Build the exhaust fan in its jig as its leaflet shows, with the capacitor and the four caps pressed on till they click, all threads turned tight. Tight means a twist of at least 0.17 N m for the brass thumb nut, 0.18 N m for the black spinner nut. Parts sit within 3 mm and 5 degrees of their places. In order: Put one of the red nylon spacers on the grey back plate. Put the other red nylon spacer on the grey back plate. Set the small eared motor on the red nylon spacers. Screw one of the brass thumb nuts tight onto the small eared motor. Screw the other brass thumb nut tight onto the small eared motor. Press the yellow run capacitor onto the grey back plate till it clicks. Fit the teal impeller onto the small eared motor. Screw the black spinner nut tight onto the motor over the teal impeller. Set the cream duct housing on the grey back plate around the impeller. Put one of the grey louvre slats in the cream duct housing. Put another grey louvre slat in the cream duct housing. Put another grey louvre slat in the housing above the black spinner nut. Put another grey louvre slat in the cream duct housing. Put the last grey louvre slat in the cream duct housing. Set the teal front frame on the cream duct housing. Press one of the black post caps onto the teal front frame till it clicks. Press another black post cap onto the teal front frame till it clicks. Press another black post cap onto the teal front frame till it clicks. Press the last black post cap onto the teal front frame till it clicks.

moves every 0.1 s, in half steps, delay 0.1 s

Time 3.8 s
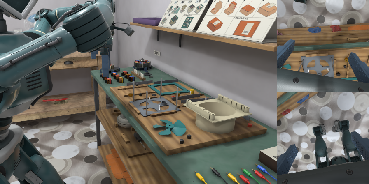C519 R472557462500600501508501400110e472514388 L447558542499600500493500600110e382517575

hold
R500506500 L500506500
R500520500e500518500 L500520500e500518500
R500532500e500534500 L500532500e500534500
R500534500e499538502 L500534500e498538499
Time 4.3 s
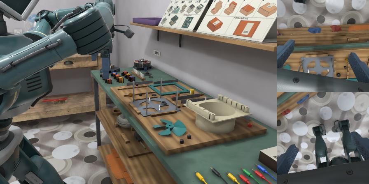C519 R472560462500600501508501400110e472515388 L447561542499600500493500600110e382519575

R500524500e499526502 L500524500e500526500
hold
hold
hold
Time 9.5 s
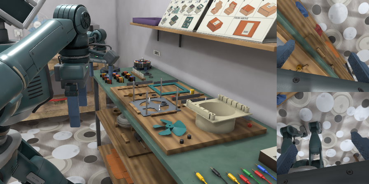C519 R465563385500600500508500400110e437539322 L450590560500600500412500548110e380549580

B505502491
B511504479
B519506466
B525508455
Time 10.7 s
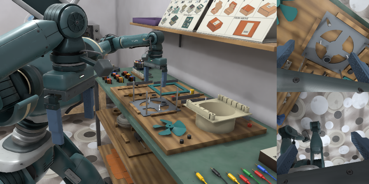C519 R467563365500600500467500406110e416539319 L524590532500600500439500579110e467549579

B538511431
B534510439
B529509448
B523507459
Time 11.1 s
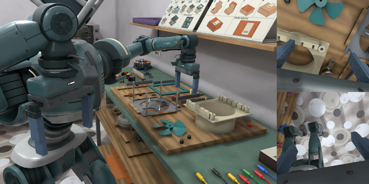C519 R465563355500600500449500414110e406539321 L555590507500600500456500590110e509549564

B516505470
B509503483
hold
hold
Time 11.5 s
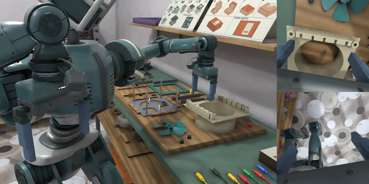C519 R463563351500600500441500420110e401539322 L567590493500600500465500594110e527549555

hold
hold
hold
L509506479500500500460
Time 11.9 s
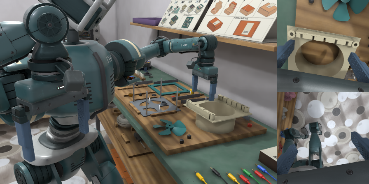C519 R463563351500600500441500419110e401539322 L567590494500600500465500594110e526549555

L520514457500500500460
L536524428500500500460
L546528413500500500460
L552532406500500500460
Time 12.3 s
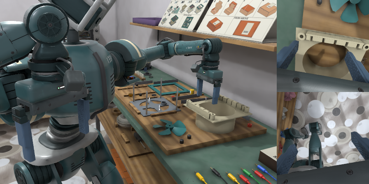C519 R463563351500600500441500419110e401539322 L571592485500600500465500594090e535552550

L555532405500500500460
L559532406500500500460
L564532410498500499467
L572532417500500497500e550516409
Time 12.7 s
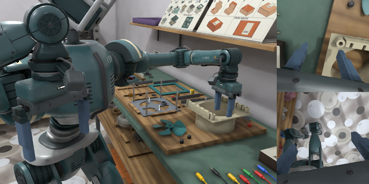C519 R463563351500600500441500419110e401539322 L583599466499600500465499594054e551559532

L580530426e542512408
L592530446
L599530475
L598522519
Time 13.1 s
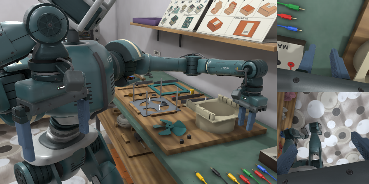C519 R463563351500600500441500419110e401539322 L599605450499600500465499594030e560563513

L592514558
L576508587500498497500
L562506601
L549506610
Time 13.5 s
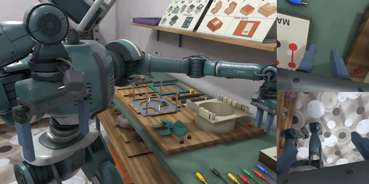C519 R463563351500600500441500419110e401539322 L617609458499600500464500593030e562563508

L542506613500500500500
L535508612
L530512611
L524520603
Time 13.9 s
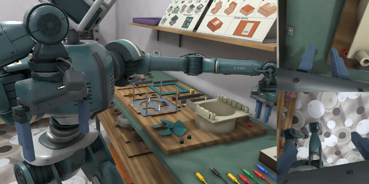C519 R463563351500600500441500419110e401539322 L627611481499600499464500593030e560562514

L520528589
L513528563
L507524539
L503512518
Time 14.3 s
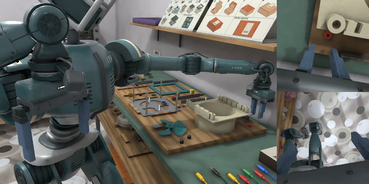C519 R463563351500600500441500419110e401539322 L631616499500600499464501593030e558562518

hold
L500500500
hold
L498502499
L488514493
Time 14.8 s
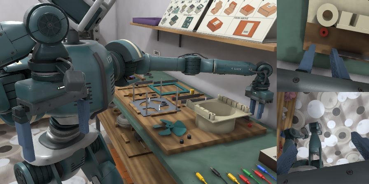C519 R463563351500600500441500420110e401539322 L632617502500600499464501593030e558563518

L477526486
L472534484
L473536483
L483534489
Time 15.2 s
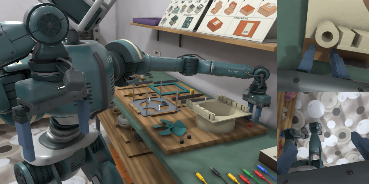C519 R463563351500600500441500419110e401539322 L628622499500600500464500593030e556564522

L494528495
L500516500
hold
hold
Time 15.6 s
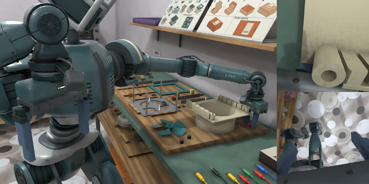C519 R463563351500600500441500419110e401539322 L626628498500600499464500593030e555566524

hold
L500500500500500500470
hold
hold
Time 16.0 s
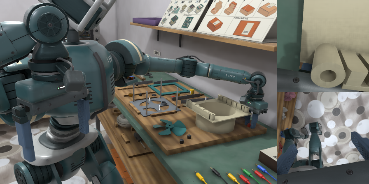C519 R463563351500600500441500419110e401539322 L626628498500600499464500593020e555566524

hold
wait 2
L500488500
L500466500
L501442498
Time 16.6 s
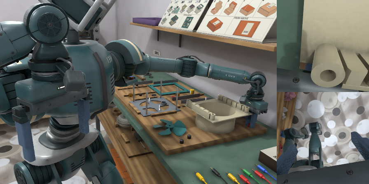C519 R463563351500600500441500419110e401539322 L625627498500600499464500593016e555566524

L501424496
L507428485500494500500
L518448466500486497500
L530472436502476494500
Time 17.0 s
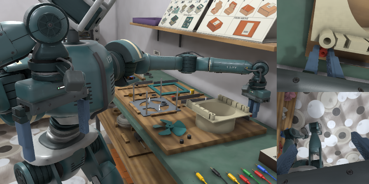C519 R463563351500600500441500419110e401539322 L626613497500600499462501593016e556562524

L531486412504462493500
L519494402502450491500
L497494407499442489500
L466494425496436489500
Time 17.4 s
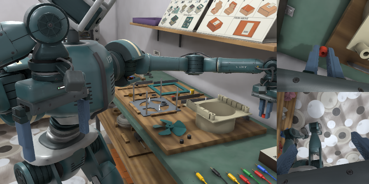C519 R463563351500600500441500420110e401539322 L631609481504600502440501580016e561561511

L437494445495432491500
L413494470495430493500
L398492488493434496500
L392484502493438499500
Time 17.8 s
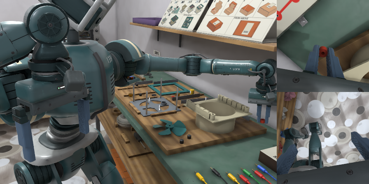C519 R463563351500600500441500419110e401539322 L620608469510599503410508543016e559563517

L392472514493442499500
L396462523493446502500
L400454529495450503500
L404456535495452503500
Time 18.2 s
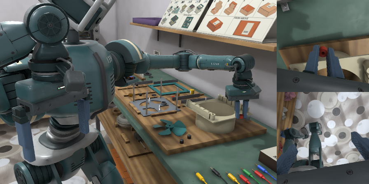C519 R463563351500600500441500419110e401539322 L597602471511599503401511502016e551561531

L402466543493450505500
L401474551493448505500
L403478557495446506500
L411480561494446508500
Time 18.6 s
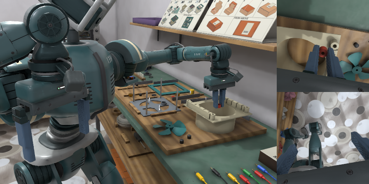C519 R463563351500600500441500419110e401539322 L577595479508600502406508466016e541555545

L425482562494446508500e415466559
L446484556495456509500e427478544
L468488541496468507500
L484494526499482504500
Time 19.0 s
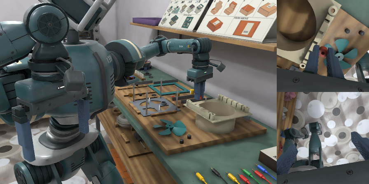C519 R463563351500600500441500419110e401539322 L561591491503600500424502435016e524548556

L494498511500492503500
hold
hold
hold
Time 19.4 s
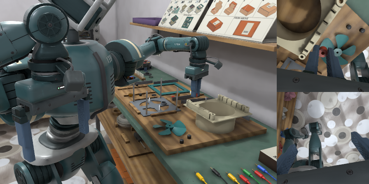C519 R463563351500600500441500419110e401539322 L559591495500600500430500428016e521547558

B499500501
B499501503
B498502505
B497503508
B496504510
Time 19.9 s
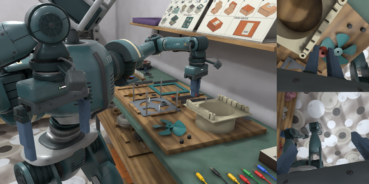C519 R464563352500600500441500419110e402539322 L559591496500600500431500428016e520547559

B495505513
B495505515
B494505516
B494506516
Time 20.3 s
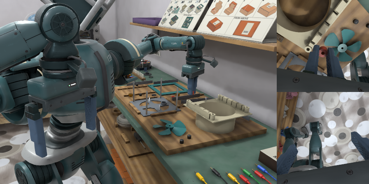C519 R467563355500600500444500417110e406539324 L557591503500600500433500426016e515547565

B493506517
B493506517
B494506517
B495506515
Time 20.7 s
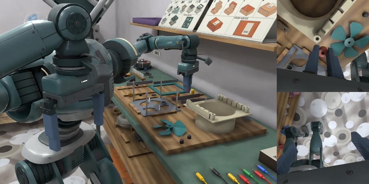C519 R471563360500600500448500414110e412539326 L553591512500600500437500422016e509547572

B495505514
B495504512
B496503509
B497502506
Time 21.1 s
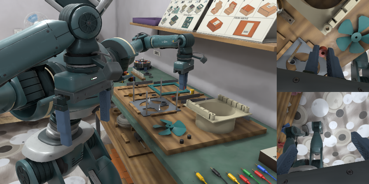C519 R474563364500600500452500412110e417539327 L550591520500600500440500420016e503547577

B499502504
hold
hold
B499500501
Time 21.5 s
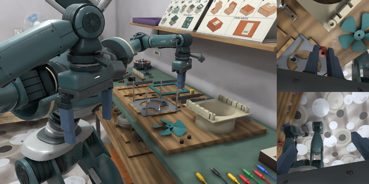C519 R475563366500600500453500412110e418539328 L549591522500600500441500419016e501547579

hold
B499501502
B499501503
B499501504
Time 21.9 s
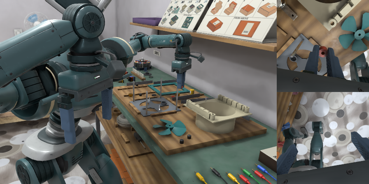C519 R475563366500600500454500411110e418539328 L548591523500600500442500419016e501547580

B499501504
B498502505
B498502505
B498502506
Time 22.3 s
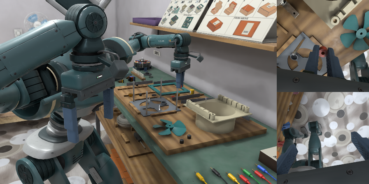C519 R476563367500600500455500411110e420539329 L547591525500600500443500418016e499547581

B498502506
B497503507
B497503507
B497503507
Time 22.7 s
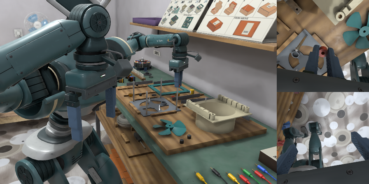C519 R477563369500600500456500410110e422539330 L546591528500600500444500417016e496547584

B497502507
B497503508
B497503509
B497503509
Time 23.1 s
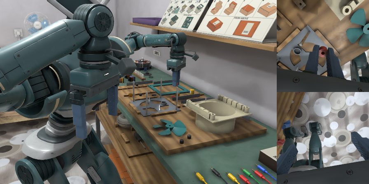C519 R478563372500600500458500409110e424539331 L544591532500600500446500416016e493547586

B497503509
B497503509
B497503509
B496504509
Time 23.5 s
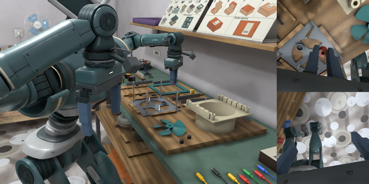C519 R480563375500600500461500408110e427539332 L541591537500600500448500414016e489547589

B496504509
B496503509
B497503509
B497503509
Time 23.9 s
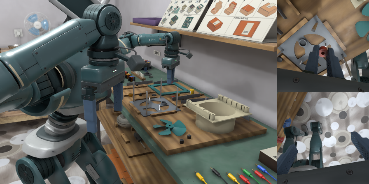C519 R482563378500600500463500407110e430539334 L538591541500600500451500413016e485547593

B497503509
B497503509
B497503509
B497503508
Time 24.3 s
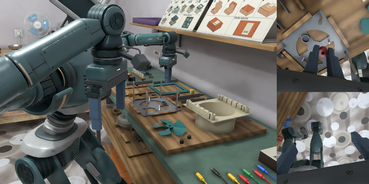C519 R484563381500600500466500406110e433539336 L536591546500600500453500412016e481547596

B497503508
B497503508
B497503507
B497503507
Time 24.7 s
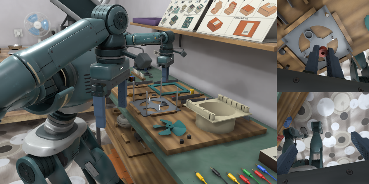C519 R485563384500600500468500405110e435539337 L533591550500600500455500411016e477547598

B497503506
B498502506
B498502505
B498502505
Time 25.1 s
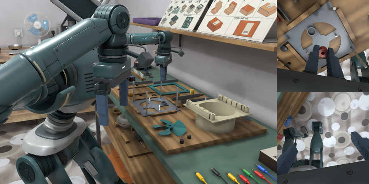C519 R486563386500600500470500405110e437539339 L531591553500600500457500410016e474547600

B498502505
B499501504
B499501503
B499501503
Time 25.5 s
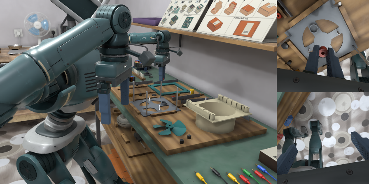C519 R487563388500600500471500404110e438539340 L529591555500600500458500409016e472547602

hold
B499500502
hold
B499501503
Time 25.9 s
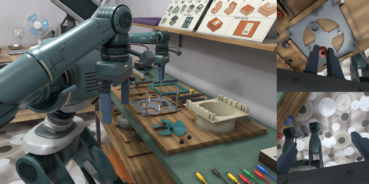C519 R487563388500600500472500404110e439539340 L529591556500600500459500409016e471547603

B495505514
B489511529
B485514539
B486513536
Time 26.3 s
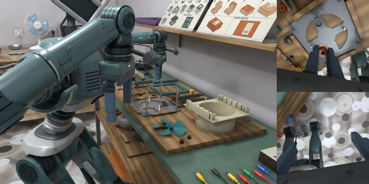C519 R489564392500600501476501403110e443539343 L524591562500600500462500407016e464547606

B492508521
hold
hold
hold
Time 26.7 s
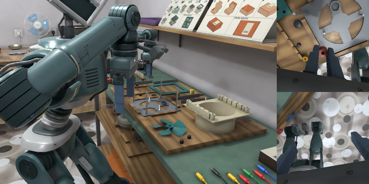C519 R492563402500600500482500402110e449539348 L514591573501600500469500405016e452547613

hold
hold
hold
L500518500
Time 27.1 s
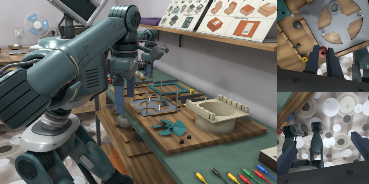C519 R492563401500600500482500402110e449539348 L515591573500600500469500405016e452547613

L500540500
L501566498
L501584498500502500500
L500586500
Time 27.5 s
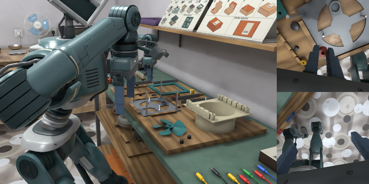C519 R492563401500600500482500402110e449539348 L515598572500600500469500405016e452546613

L500574500
L500554500500500500500
L500536500
L500518500
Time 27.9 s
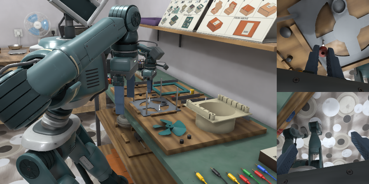C519 R492563401500600500482500402110e449539348 L515614572500600500468500405016e453546612

hold
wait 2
L500500500
L498504499499500502500
L498506499
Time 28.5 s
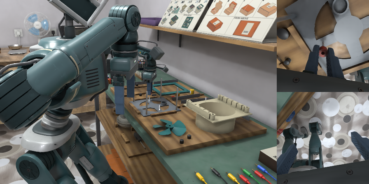C519 R492563401500600500482500402110e449539348 L515616572500600500468500405016e454546613

L498506499499500502500
L497506500499500502500
L497510500
L500512500
